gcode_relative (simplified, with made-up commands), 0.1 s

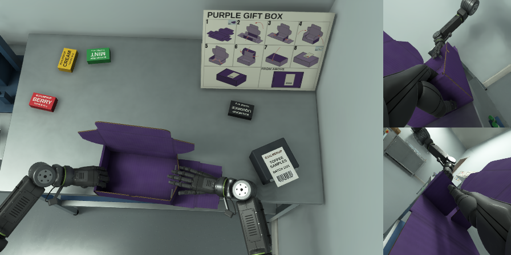R 589 -167 854, 10 51 -85, 16 84 52, 26, tips 47 87 63, 22 123 79, 4 129 85, -15 121 82, -34 103 72. L 579 122 879, 4 -30 -95, -11 95 -30, 8, tips 12 -25 104, 17 -44 102, 3 -48 103, -10 -50 101, -23 -60 91. Base. Camera 325 -181 2160, 34 1 -94, 5 -100 1

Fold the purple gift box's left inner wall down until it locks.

T1 G91 G1 X0.0 Y0.0 Z0.0 A0.0 B0.0 C0.0 S22.7
T1 M100 (ring) 0.0 -1.0 0.8
T1 M100 (little) 0.1 0.0 1.0
T2 G91 G1 X0.0 Y0.0 Z0.5 A0.2 B0.0 C0.0 S0.0
